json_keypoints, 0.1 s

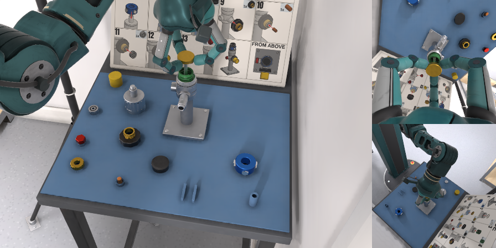R 558 -225 160, 0 -3 -100, -5 100 -3, 26, tips 0 -22 135, 19 11 136, -18 11 136. Base. Camera 14 -358 613, 65 16 -74, 23 -97 -1
{"arm": {"points": [558.2, -221.1, 280.1, 559.0, -247.7, 160.8, 556.7, -201.3, 159.5], "thumb": [0.0, -22.1, 135.1], "index": [18.6, 10.8, 135.6], "middle": [-18.2, 10.5, 135.5]}, "base": [0.0, 0.0, 0.000]}

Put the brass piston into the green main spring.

{"arm": {"points": [558.2, -221.2, 265.1, 558.8, -240.4, 145.6, 557.2, -209.0, 144.7], "thumb": [0.0, -19.1, 133.5], "index": [12.8, 7.7, 132.3], "middle": [-12.1, 7.0, 131.9]}, "base": [-0.1, 0.0, 0.000]}
